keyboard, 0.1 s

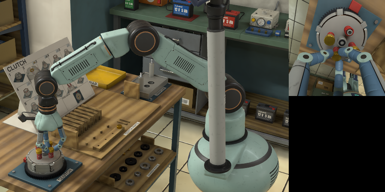R -302 939 1415, 0 100 1, 54 -1 84, 17, tips 0 -17 146, 15 3 146, -12 14 146. Base. Camera 1049, 1 46 89, 100 -3 0

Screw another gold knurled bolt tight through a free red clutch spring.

> d3 r5 w3 q2 z4 thumb 0 -1 0
